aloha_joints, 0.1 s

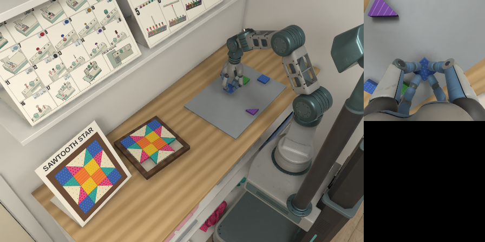R joints 76 -65 35 93 0 51 -9, 520 -243 63, 0 0 -100, 100 -3 0, 29, tips 0 -23 158, 24 0 158, 0 25 158, -24 0 158. Torso joints 530. Base. Camera -102 852 1229, 43 -49 -76, -76 -65 -1
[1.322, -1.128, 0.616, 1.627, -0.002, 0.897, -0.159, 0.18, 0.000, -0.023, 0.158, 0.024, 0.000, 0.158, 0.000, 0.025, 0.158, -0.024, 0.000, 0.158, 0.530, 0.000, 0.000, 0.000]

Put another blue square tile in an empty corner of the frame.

[1.261, -1.218, 0.559, 1.722, -0.002, 0.859, 0.003, 0.09, 0.000, -0.019, 0.156, 0.018, 0.000, 0.155, 0.000, 0.018, 0.155, -0.017, 0.000, 0.156, 0.530, 0.000, 0.000, 0.000]
